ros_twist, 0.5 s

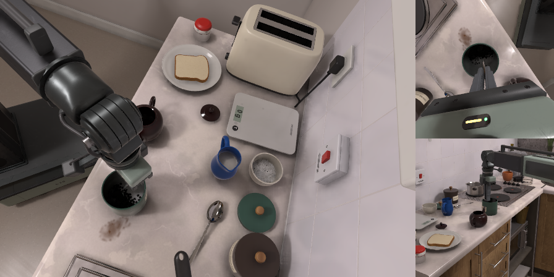R 311 -667 102, 1 1 -100, -29 96 1, 7. Camera 293 -872 703, 34 33 -88, 87 -46 17

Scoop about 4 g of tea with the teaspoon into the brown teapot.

twist: {linear: {x: 0.034, y: 0.012, z: 0.024}, angular: {x: -0.18, y: 0.56, z: 0.00}}
gripper: {position: 0.000}
